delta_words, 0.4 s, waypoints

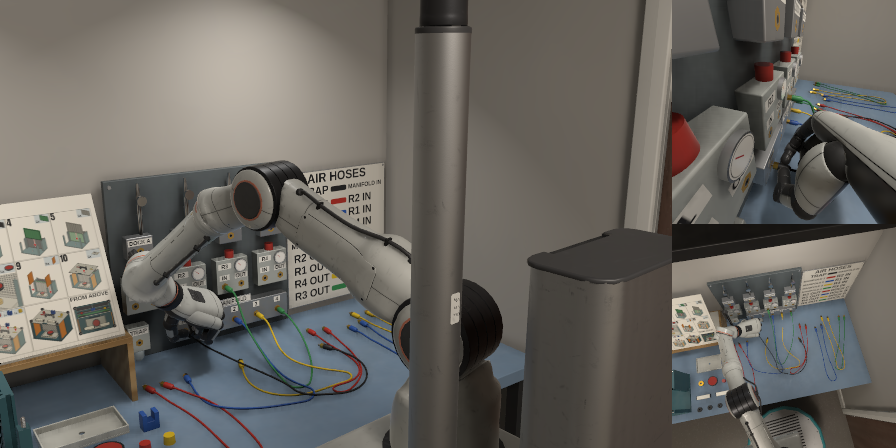R -348 645 1480, -28 87 42, 84 1 54, 0, tips 22 52 154, 26 79 157, 9 64 89, -14 61 79, -31 59 72. Base. Camera 689, 0 25 97, 100 1 0

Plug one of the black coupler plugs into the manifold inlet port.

R left 7 up 1 away 8 tipaway 0t505519490i504481488m500500500r500501500l501500500 B500500500
